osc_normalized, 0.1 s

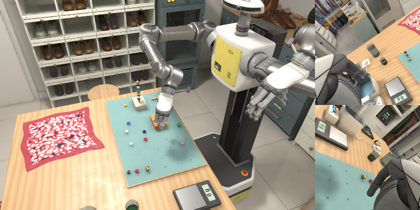R 588 201 114, 21 0 -98, 59 80 13, 20, tips 15 24 122, 17 74 124, 7 47 80, -11 43 72. L 398 546 416, 0 0 -100, -100 0 0, 104, tips 9 10 133, 25 -112 135, 6 -113 135, -11 -113 131. Base. Camera 933 949 888, -31 -72 -62, -92 40 -1

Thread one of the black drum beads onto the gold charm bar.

[0.048, -0.062, -0.047, 0.052, 0.085, -0.053, 0.67, 0.000, -0.020, 0.003, 0.000, 0.000, 0.000, 0.000, 0.000, 0.000, 0.000, 0.000, 0.000, 0.000, 0.000, 0.000, 0.000, 0.000, 0.000, -1.00, 0.000, 0.000, 0.000, 0.000, 0.000, 0.000, 0.000, 0.000, 0.000, 0.000, 0.000, 0.000, 0.000, 0.000, 0.000]
